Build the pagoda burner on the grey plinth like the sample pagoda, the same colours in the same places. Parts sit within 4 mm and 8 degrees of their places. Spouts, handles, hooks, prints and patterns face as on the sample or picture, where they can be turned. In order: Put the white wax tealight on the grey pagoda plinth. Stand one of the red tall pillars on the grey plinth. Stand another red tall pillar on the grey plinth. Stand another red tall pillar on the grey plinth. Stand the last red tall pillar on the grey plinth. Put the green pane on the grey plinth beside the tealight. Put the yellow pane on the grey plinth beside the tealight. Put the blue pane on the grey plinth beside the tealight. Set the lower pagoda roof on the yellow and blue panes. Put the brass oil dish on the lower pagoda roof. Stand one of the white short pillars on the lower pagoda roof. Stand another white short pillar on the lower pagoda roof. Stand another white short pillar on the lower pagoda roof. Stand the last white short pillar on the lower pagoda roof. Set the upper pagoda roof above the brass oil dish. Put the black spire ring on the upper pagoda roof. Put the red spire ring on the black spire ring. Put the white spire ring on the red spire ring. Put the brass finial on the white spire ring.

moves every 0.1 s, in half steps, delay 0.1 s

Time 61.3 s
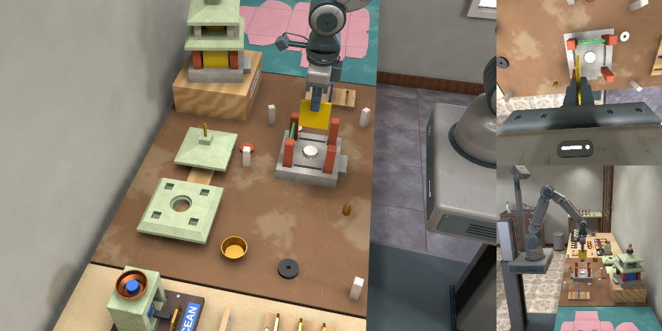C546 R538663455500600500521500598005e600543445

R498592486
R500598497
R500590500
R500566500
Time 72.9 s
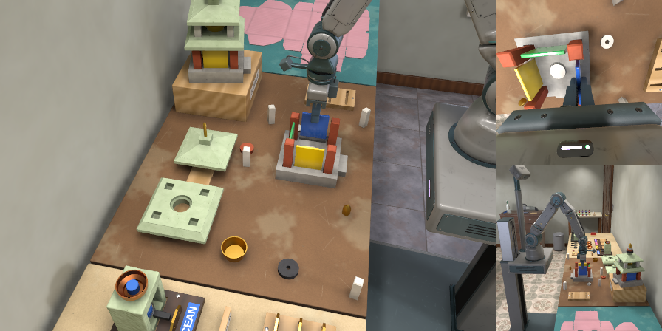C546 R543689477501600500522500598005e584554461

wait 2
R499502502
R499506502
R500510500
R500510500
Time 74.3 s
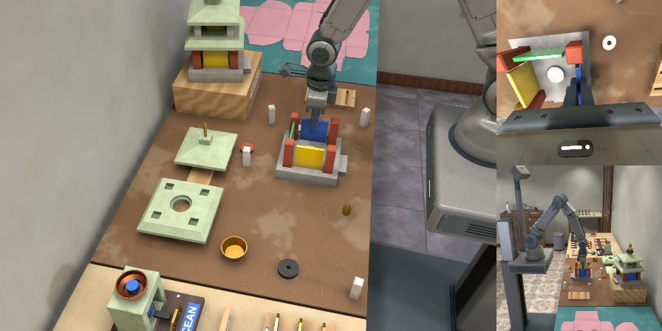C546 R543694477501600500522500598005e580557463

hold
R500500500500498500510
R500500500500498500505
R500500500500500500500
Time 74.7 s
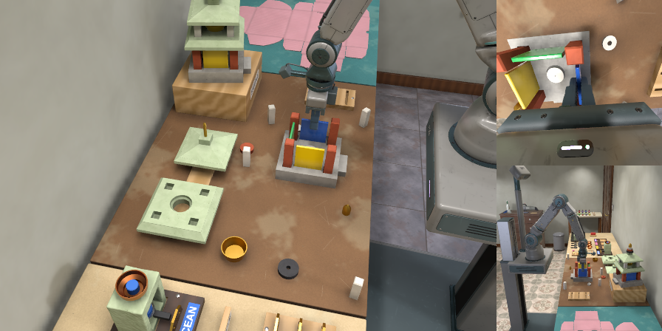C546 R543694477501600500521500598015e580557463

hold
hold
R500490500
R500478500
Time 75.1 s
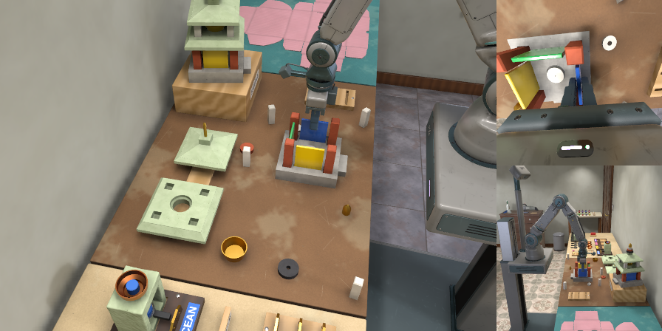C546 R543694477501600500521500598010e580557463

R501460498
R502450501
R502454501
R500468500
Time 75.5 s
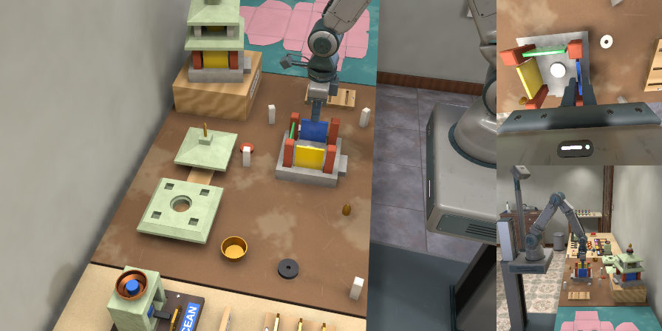C546 R544686478501600500521500598010e585553461

R498484499
hold
hold
hold
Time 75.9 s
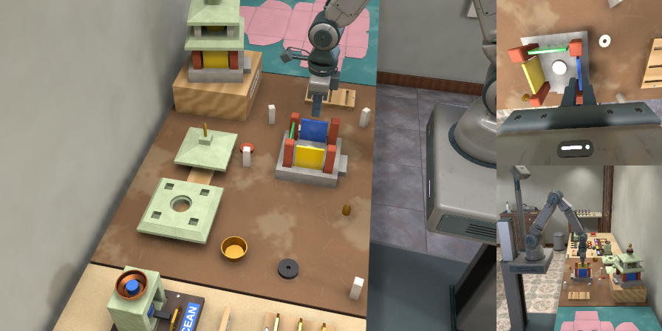C546 R544683477501600500521500598010e588551460

R498490499
R492482497500500500540
R472484484500500500540
R450494470500500500540
R427504454500500500540
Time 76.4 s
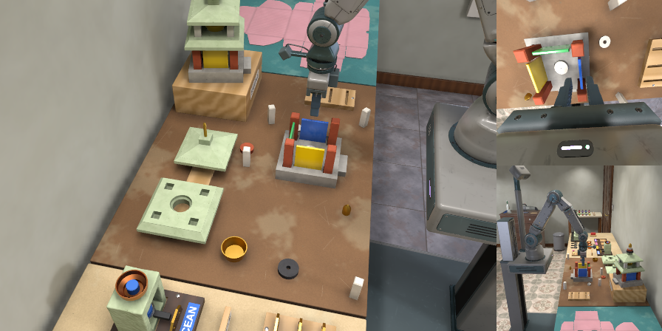C546 R542681476501600500521500598040e588551458

R413506446500500500535
R405506443
R404506442
R404506442
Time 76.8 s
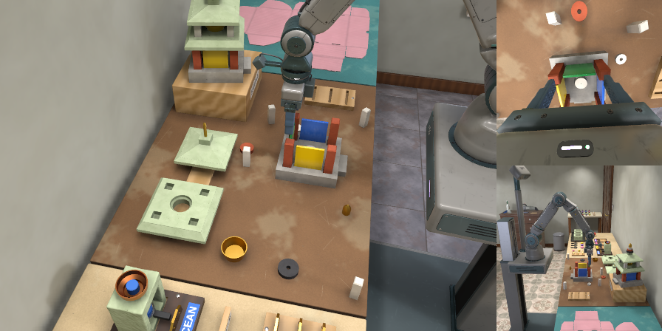C546 R525682467501600500521500598085e579556454

R404506442
R404506442
R405508440
R405506440
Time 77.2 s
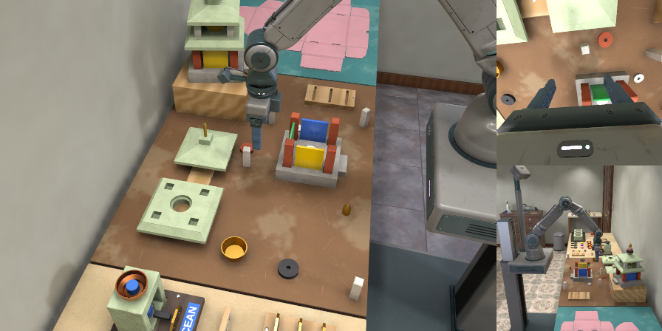C546 R505683455501600500521500598085e568564448

R404506442
R404506442
R404508442
R404508442
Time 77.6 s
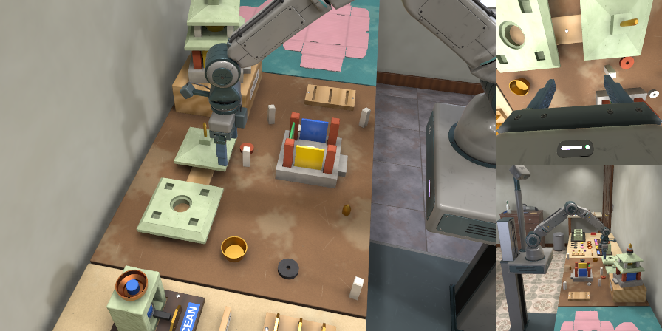C546 R485684443501600500522499598085e557576442

R408510445
R424528455
R445544466
R471546483
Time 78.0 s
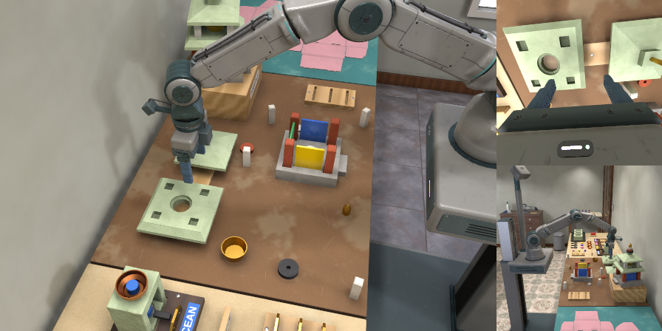C546 R467687433501600500522499598085e546593436

R488534493500500503500
R497516500
hold
hold
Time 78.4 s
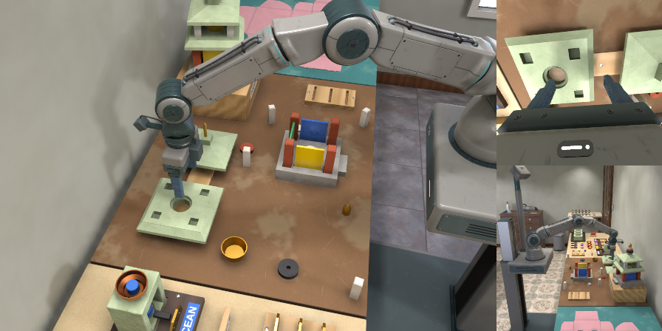C546 R463694430500600501522499598085e543601434

R502500501
hold
R502506501
R500516500
R500530500
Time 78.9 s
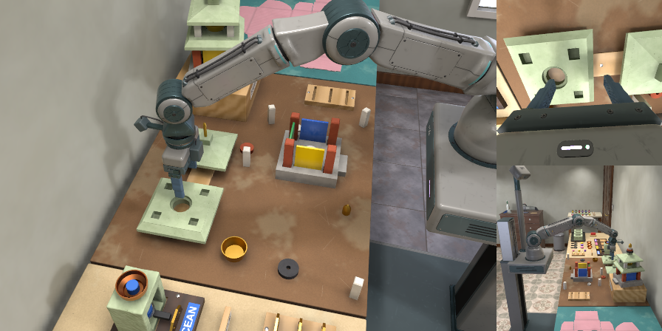C546 R463695430500600500522499598085e543601434

R499544502
R499548502
R502540501
R500524500
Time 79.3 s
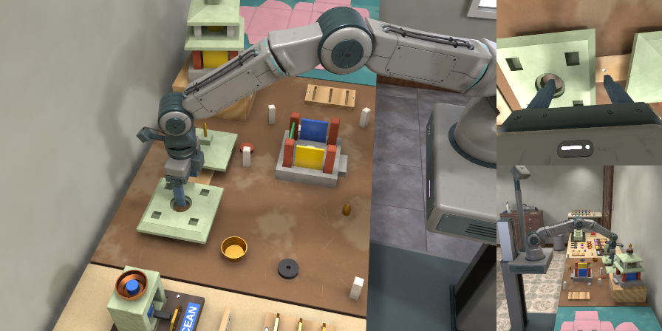C546 R463704431500600500522499598085e542606434

hold
R500502500
hold
R500500500500500500466
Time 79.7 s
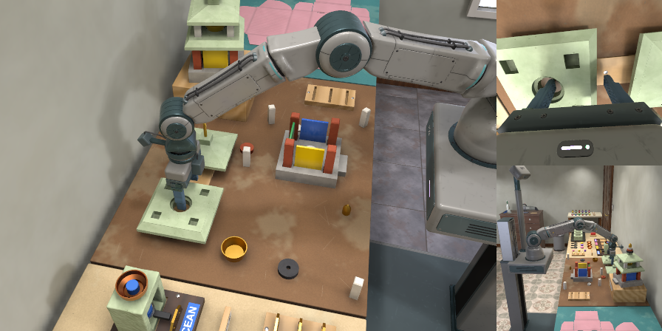C546 R463706431500600500522500598085e541608434

R500500500
hold
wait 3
R502488501
R502472501
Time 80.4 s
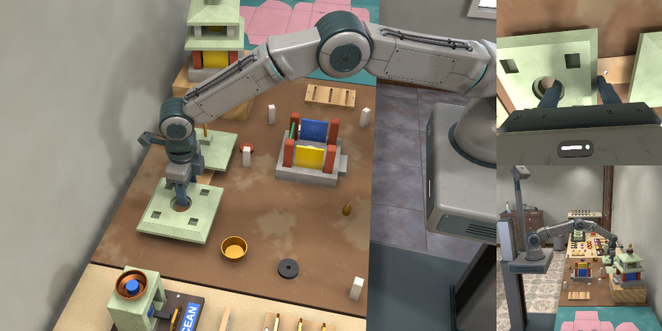C546 R463706430500600500522499598062e541608434

R503440502
R509412504
R533400520
R561414536
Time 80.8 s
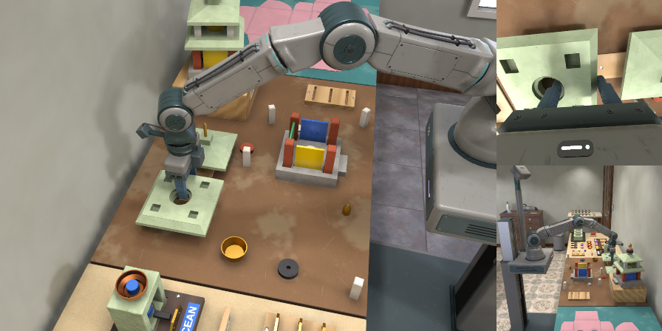C546 R464697431501600502522498598062e543601434

R581438549
R593460553
R598470557e556416545
R598472557
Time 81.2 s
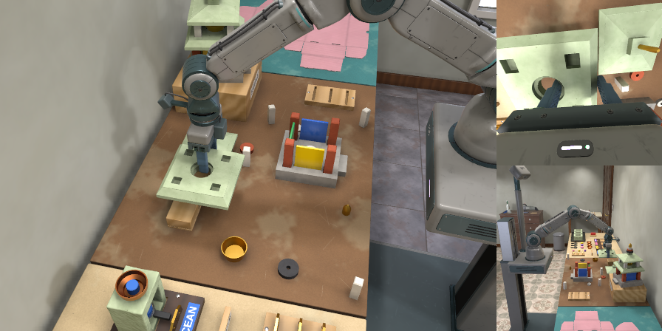C546 R479685440500600502522498598062e553580439

R596472558
R596474556
R596474556
R598474557
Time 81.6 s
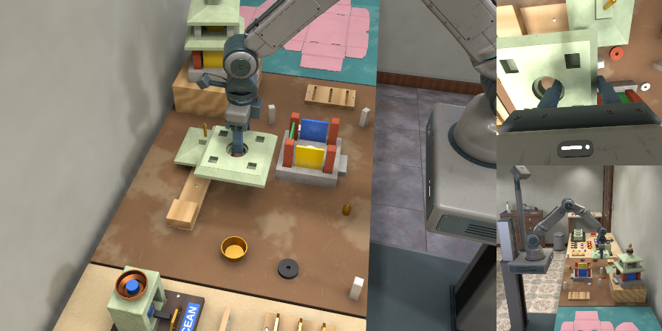C546 R498681451500600502521498598062e565566446

R596472558
R596474558
R595474557498500499500
R596476556
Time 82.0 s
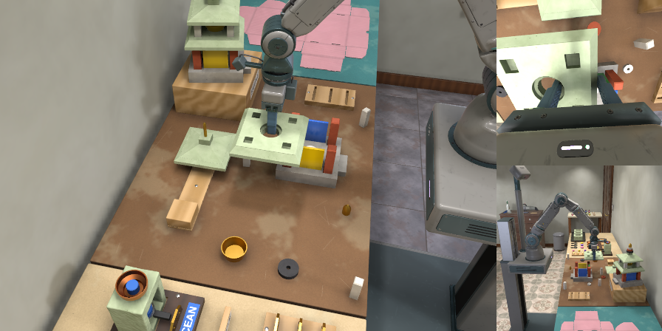C546 R518677462500600502521498598062e579555451

R594480554
R588490552
R570516541
R545538527497500500500
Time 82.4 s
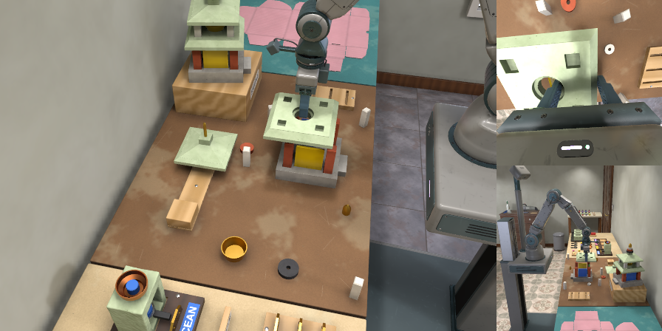C546 R537674473501600502521498598062e591548454

R522544511
R508532503
R503514500
R501500498
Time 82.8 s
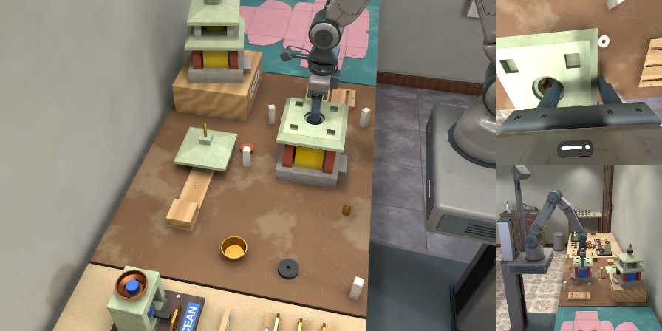C546 R543682477501600502521497598062e588551458

hold
hold
R501496498494500501500
R500500497
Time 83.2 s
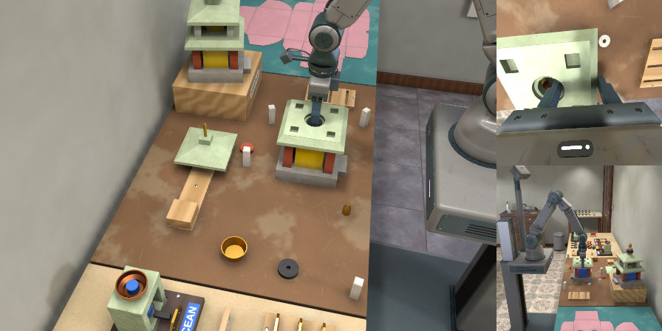C546 R544683477501600502521498598062e588551458

R498504499494500501500
R500504497
R501504498496500502500
R501504498
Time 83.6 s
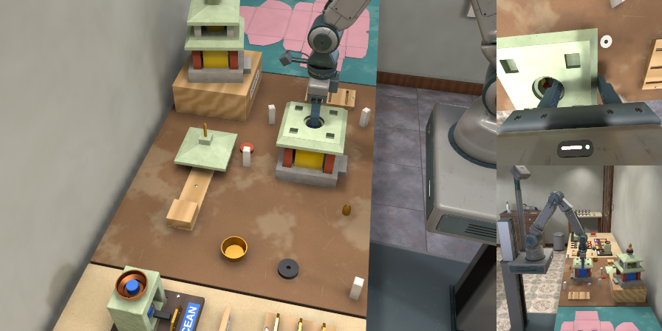C546 R543685477501600501521499598062e587552459

R501504498
R498502499
R501502498
R501502498
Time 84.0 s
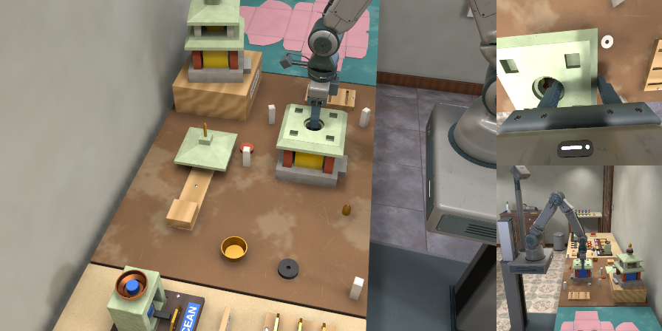C546 R543687477500600501521499598062e585553460

R501502498
hold
hold
R501502498500500500515
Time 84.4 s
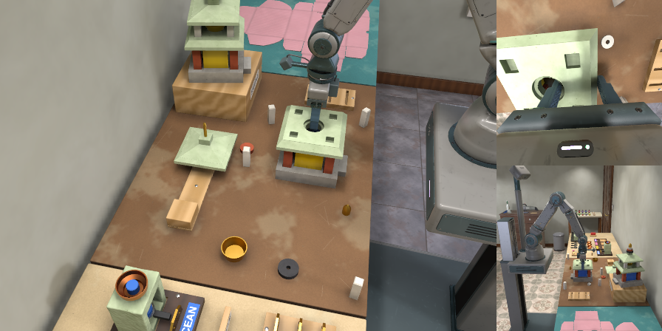C546 R543688477500600500521500598062e585553461

hold
hold
hold
R500492500
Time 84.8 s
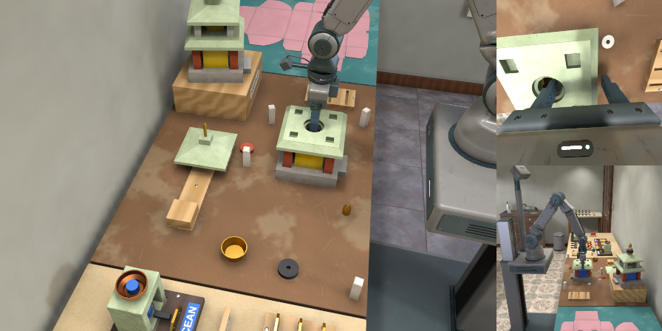C546 R543688477500600501521499598077e584554460

R500478500
R498456496
R494430491
R481426468500500500504
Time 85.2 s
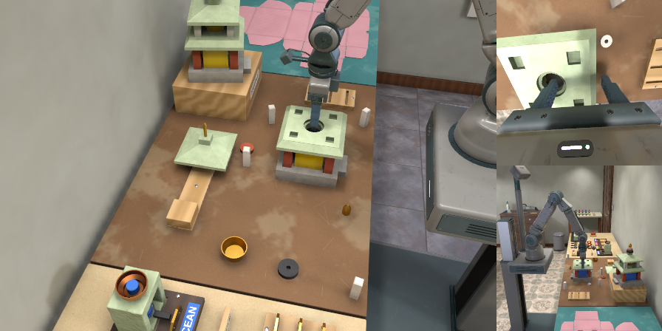C546 R543682476500600500521500598077e587551459

R463444439
R447476414
R440500404
R439514398
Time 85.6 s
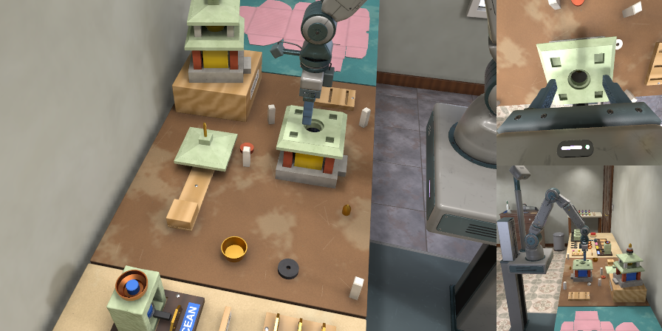C546 R535673464500600501521499598081e592547452

R439518396
R437516394
R438516397
R439516398
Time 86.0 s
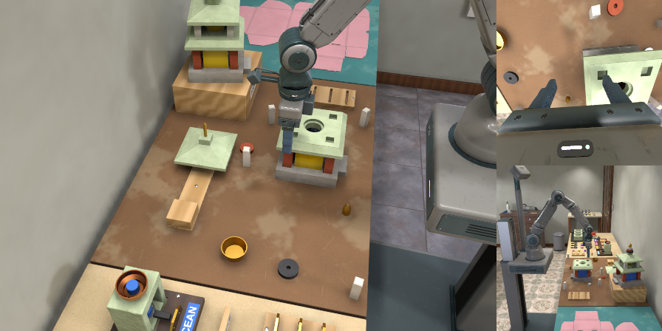C546 R522676443501600501521499598081e582552444

R438518397
R438518397
R438518397
R439518398
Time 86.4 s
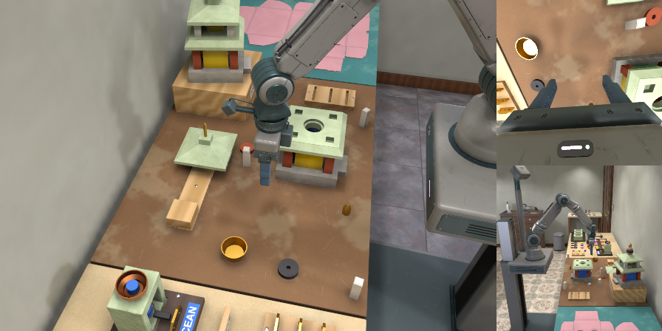C546 R509679422501600501521499598081e572559434

R439518398
R441530402
R447548412
R458568433
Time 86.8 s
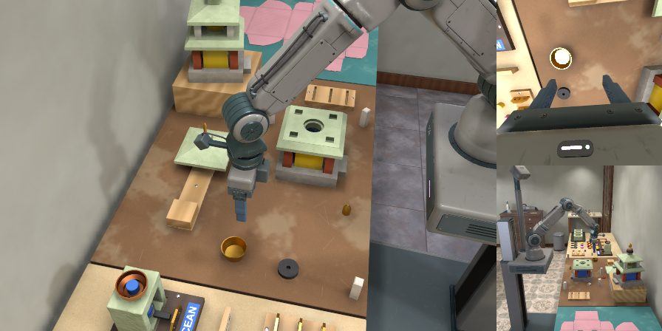C546 R497685402501600501521499598081e563569423

R471584455
R486580479
R493560492
R498532499
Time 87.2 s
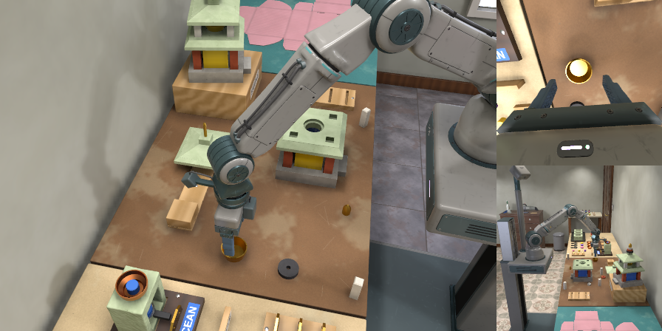C546 R491700394501600501521499598081e554583416

R502512501
R502502501
hold
hold
R499508502
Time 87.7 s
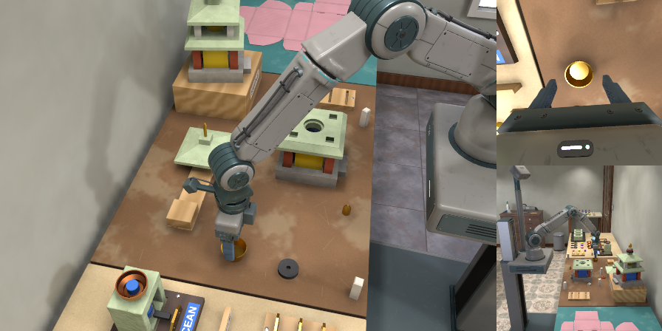C546 R491703394500600500521500598081e553586415

R499518502
R499534502
R499542502
R499540502
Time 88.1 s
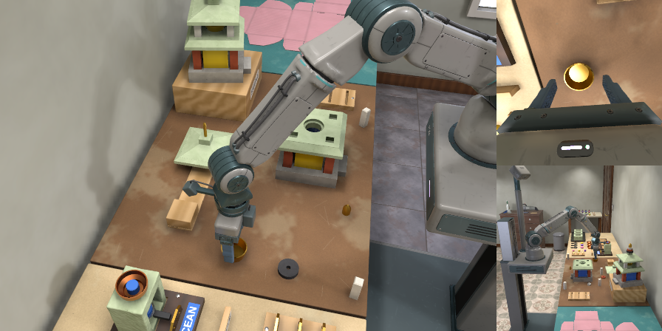C546 R491706394500600500521500598081e552588415

R500526500
R500514500
hold
hold
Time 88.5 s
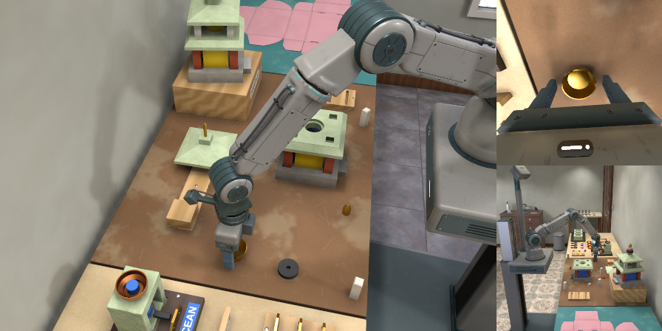C546 R491712394500600500521500598081e550592414

R502498501500500500468
hold
hold
R500500500
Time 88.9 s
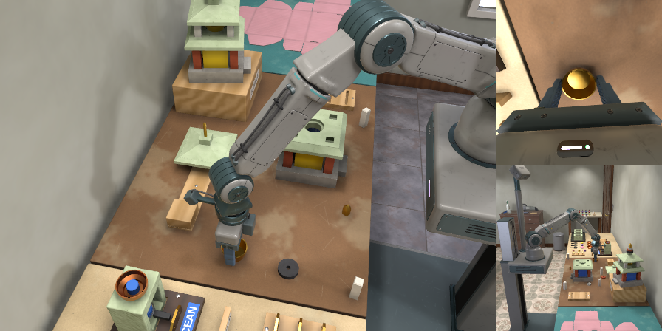C546 R491712394500600500521500598056e550592414

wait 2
R500486500500500500490
R500468500
R504436505
R511414516
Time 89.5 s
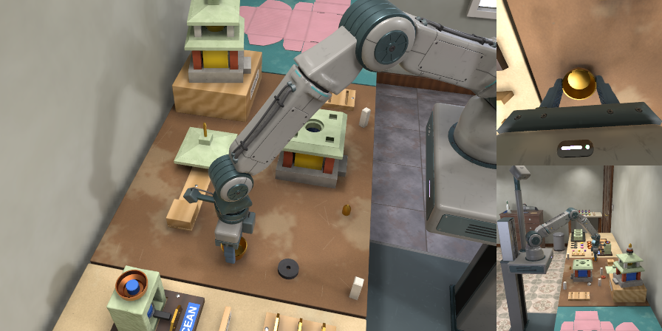C546 R491710394500600501521499598056e551590415

R525408539
R544420564
R557436584
R562450593
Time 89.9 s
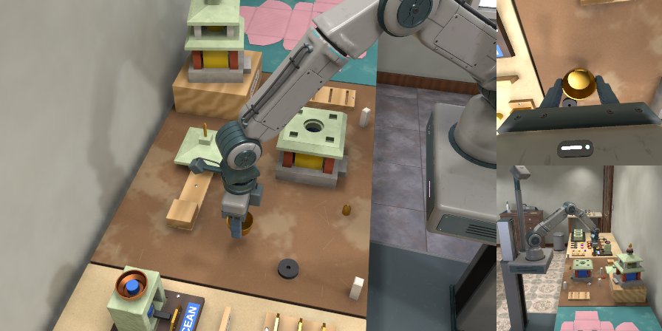C546 R496693401500600500521500598056e558576420

R564458597
R564460597
R564460597
R564460597
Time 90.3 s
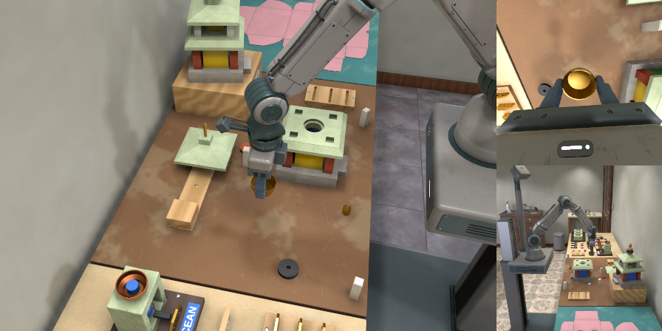C546 R509684420500600500521500598056e569562431

R564460597
R566460595
R564460594
R564460594
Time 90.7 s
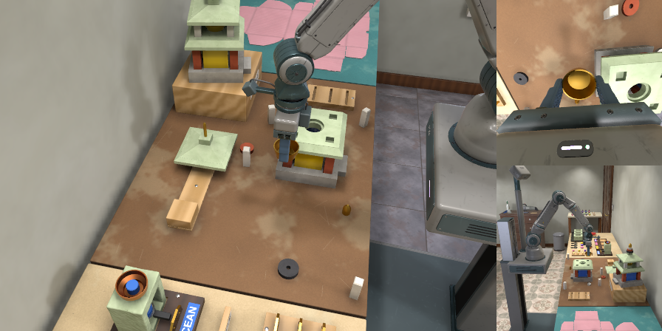C546 R523676439500600500521500598056e582552441

R563462596
R561472592
R550502573
R536532552
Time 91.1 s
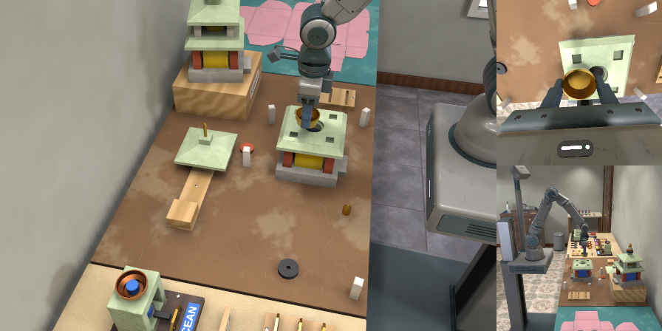C546 R536668458500600500521500598056e594546447

R517546528
R506538512
R502522501
hold
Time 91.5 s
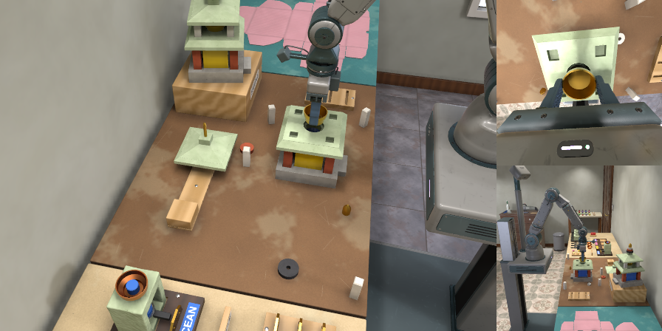C546 R541676465500600500521499598056e592547451

hold
hold
R500502500
R500506500
R500510500
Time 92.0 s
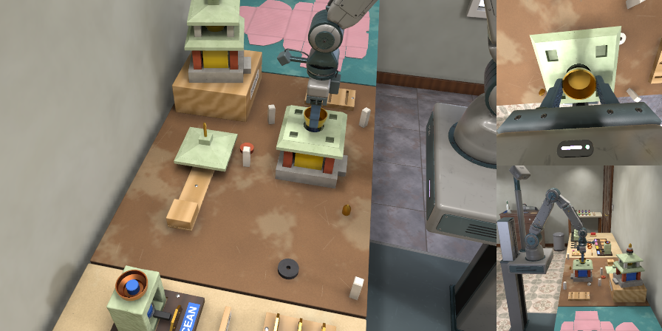C546 R541677465500600501521499598056e591548451

R500512500
R500512500
R500512500
R500510500
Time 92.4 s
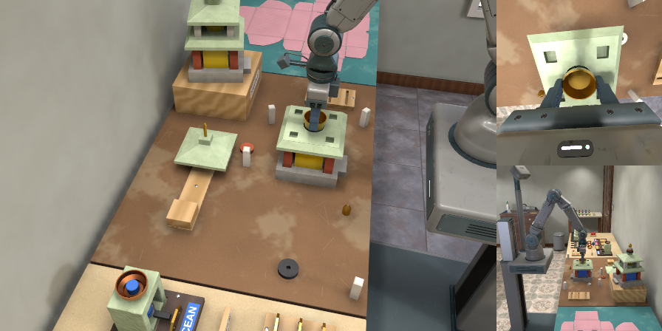C546 R541679465500600501521499598056e589549452

R500512500
R500510500
hold
hold
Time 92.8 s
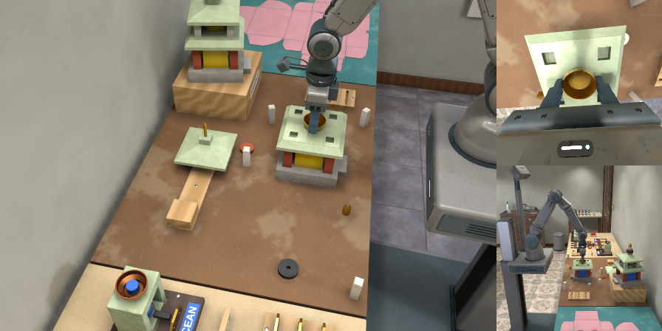C546 R541681465500600501521499598056e588550452

R500500500500500500517
hold
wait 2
R500498500
R500488500
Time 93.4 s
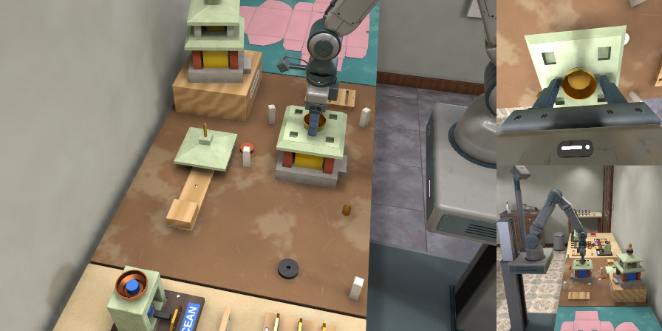C546 R541681465500600501521499598073e588550452

R502474501
R508454506
R515444514498502499468
R523458520498508499500
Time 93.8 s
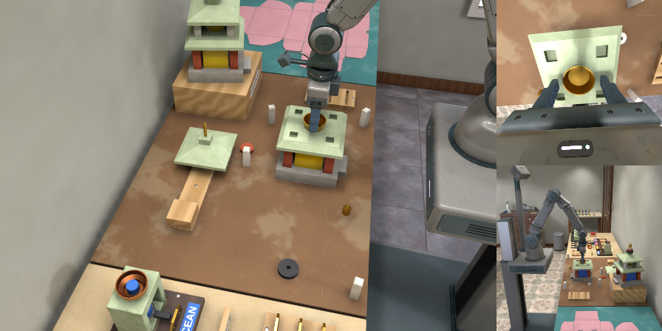C546 R541676465500600501521499598073e592547451

R529482527498514496500
R547506541498522493500
R563518556496530492500
R577524567495534494500
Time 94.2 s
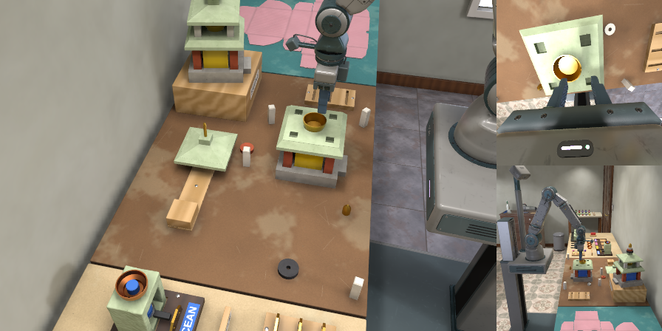C546 R548671471503600499530500595041e598545452

R583528573496534495500
R586530575496534492500
R586528575496536492500
R581526572496534492500
